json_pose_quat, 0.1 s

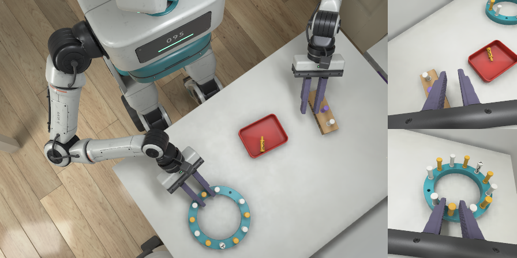R 514 -111 39, 70 21 -68, 27 -96 -1, 30. L 436 281 99, 59 -30 -75, -47 -89 -1, 26. Base. Camera 529 -146 1221, -18 9 -98, 48 88 -1
{"right": {"position": [0.514, -0.111, 0.039], "rotation": [0.058, -0.908, -0.126, -0.396], "gripper": 0.030}, "left": {"position": [0.436, 0.281, 0.099], "rotation": [0.082, 0.908, -0.225, 0.344], "gripper": 0.026}, "base": [0.000, 0.000, 0.000]}

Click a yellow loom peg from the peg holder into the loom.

{"right": {"position": [0.510, -0.112, 0.026], "rotation": [0.053, -0.915, -0.127, -0.379]}, "left": {"position": [0.422, 0.324, 0.097], "rotation": [0.079, 0.906, -0.204, 0.363]}}
